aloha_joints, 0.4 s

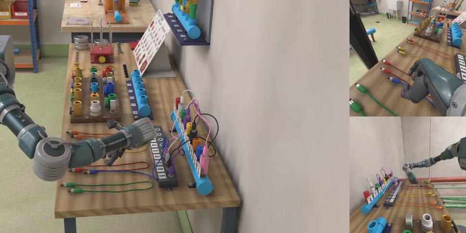R joints 55 48 -61 87 112 -96 -52, 418 -164 42, -49 -8 -87, -14 99 -1, 12, tips 17 28 106, 17 66 108, 6 43 74, -10 40 66, -21 39 59. Torso joints 646. Base. Camera 369 -1564 915, 18 88 -44, 98 -18 5
[0.956, 0.840, -1.070, 1.522, 1.963, -1.679, -0.910, 0.12, 0.017, 0.028, 0.106, 0.017, 0.066, 0.108, 0.006, 0.043, 0.074, -0.010, 0.040, 0.066, -0.021, 0.039, 0.059, 0.646, 0.000, 0.000, 0.000]

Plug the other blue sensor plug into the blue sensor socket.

[0.871, 0.925, -1.094, 1.642, 1.955, -1.590, -0.926, 0.13, 0.017, 0.028, 0.106, 0.017, 0.067, 0.108, 0.006, 0.043, 0.074, -0.010, 0.040, 0.066, -0.021, 0.039, 0.059, 0.647, 0.000, 0.000, 0.000]
